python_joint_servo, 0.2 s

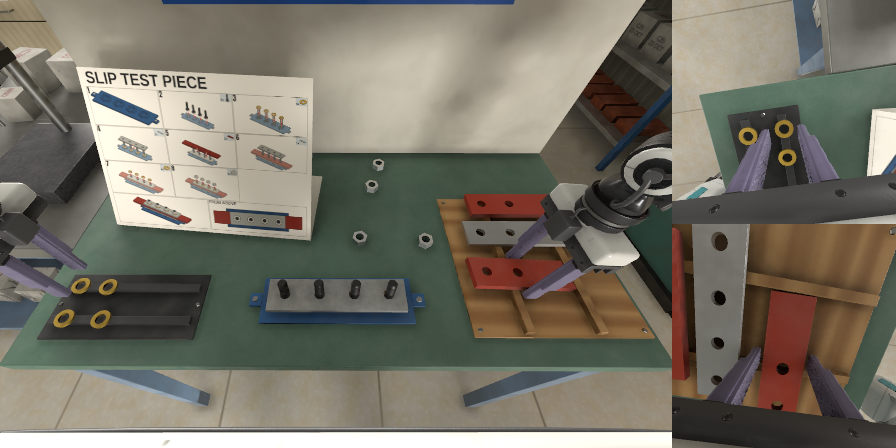R joints 99 73 -116 111 -89 69 -55, 397 -343 827, 0 11 -99, -100 -2 0, 68. L joints 93 85 -104 106 -93 79 -70, 377 463 849, 0 0 -100, 100 -1 0, 40. Torso joints 343. Base. Head 0 53. Camera 144 0 1305, 61 0 -80, 0 -100 0
right.servo_j([1.722, 1.268, -2.027, 1.929, -1.546, 1.197, -0.958])
right.gripper.move(0.068)
left.servo_j([1.623, 1.491, -1.818, 1.849, -1.621, 1.381, -1.217])
left.gripper.move(0.040)
torso.move(0.343)
base.move(0.000, 0.000, 0.000)
head.move(-0.001, 0.919)

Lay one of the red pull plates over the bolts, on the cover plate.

right.gripper.move(0.028)
